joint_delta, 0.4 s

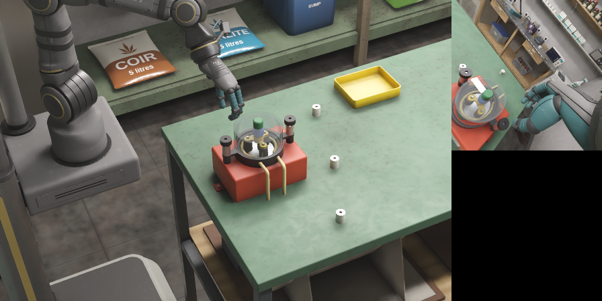R joints 59 -9 19 108 -26 54 53, 334 -289 215, 1 0 -100, 15 -99 0, 31, tips 13 18 105, 20 61 105, 5 61 105. Torso joints 498. Base. Camera -146 -1448 1173, 28 70 -65, 91 -41 -5

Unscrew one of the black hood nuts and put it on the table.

R504518525510449525614501t500499500i500500500m500500500 B500500500
